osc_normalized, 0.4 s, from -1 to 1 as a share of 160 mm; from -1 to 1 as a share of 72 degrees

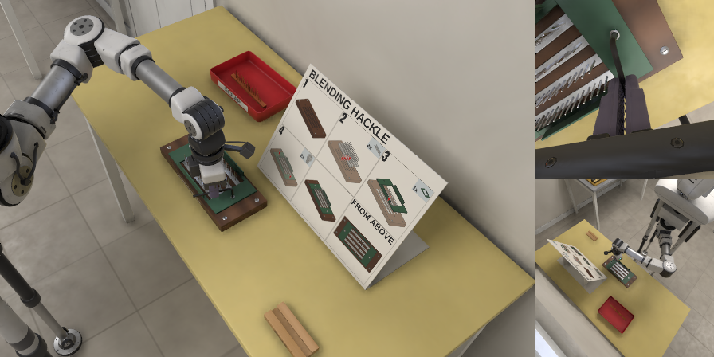R 617 -156 72, -1 -2 -100, -35 -94 2, 4. Base. Camera 299 -818 1008, 37 51 -78, 81 -58 0

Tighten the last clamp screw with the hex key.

[0.008, 0.018, 0.000, 0.004, -0.001, -0.056, 1.00, 0.000, 0.000, 0.000]
